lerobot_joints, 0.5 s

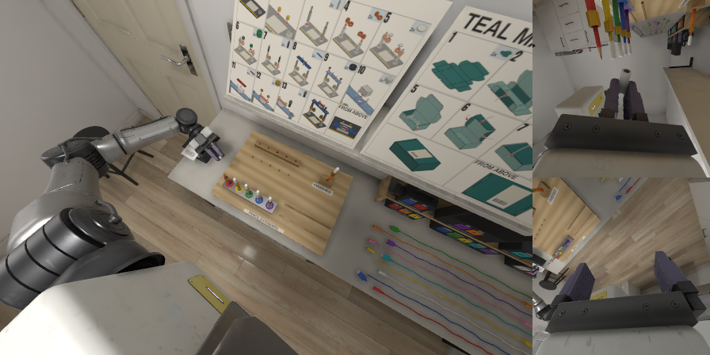R joints 114 73 -72 130 -55 115 -90, 300 -330 596, 0 0 -100, -39 -92 0, 94. L joints -1 65 -19 94 136 -81 57, 352 368 218, -13 -94 -31, 93 -22 30, 12. Torso joints 551. Base. Head 37 69. Camera 205 34 814, 29 22 -93, 60 -80 0
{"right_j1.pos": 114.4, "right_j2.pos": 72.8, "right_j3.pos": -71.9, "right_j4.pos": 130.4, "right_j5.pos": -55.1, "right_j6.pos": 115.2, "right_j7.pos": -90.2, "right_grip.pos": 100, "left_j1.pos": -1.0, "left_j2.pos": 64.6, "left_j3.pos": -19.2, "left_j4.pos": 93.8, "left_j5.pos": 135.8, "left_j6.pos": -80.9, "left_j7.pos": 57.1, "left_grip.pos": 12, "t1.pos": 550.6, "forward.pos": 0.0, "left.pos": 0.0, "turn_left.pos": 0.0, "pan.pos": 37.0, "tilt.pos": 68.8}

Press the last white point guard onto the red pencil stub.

{"right_j1.pos": 114.4, "right_j2.pos": 72.7, "right_j3.pos": -71.9, "right_j4.pos": 130.3, "right_j5.pos": -55.0, "right_j6.pos": 115.2, "right_j7.pos": -90.2, "right_grip.pos": 100, "left_j1.pos": -5.7, "left_j2.pos": 61.8, "left_j3.pos": -21.9, "left_j4.pos": 94.3, "left_j5.pos": 150.4, "left_j6.pos": -82.9, "left_j7.pos": 67.3, "left_grip.pos": 0, "t1.pos": 550.0, "forward.pos": 0.0, "left.pos": 0.1, "turn_left.pos": 0.0, "pan.pos": 36.9, "tilt.pos": 68.8}
